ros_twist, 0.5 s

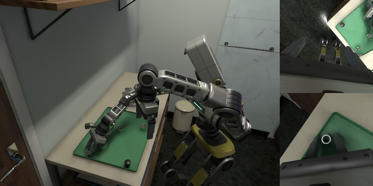R 702 -100 38, 58 11 -81, 19 -98 0, 40. L 495 176 402, 0 0 -100, 0 -100 0, 110. Base. Camera 706 674 869, -30 -80 -52, -94 33 5

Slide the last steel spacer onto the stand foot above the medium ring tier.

right_twist: {linear: {x: 0.000, y: 0.000, z: -0.004}, angular: {x: 0.00, y: 0.00, z: 0.00}}
right_gripper: {position: 0.040}
left_twist: {linear: {x: 0.000, y: 0.000, z: 0.000}, angular: {x: 0.00, y: 0.00, z: 0.00}}
left_gripper: {position: 0.110}
cmd_vel: {linear: {x: 0.000, y: 0.000}, angular: {z: 0.000}}
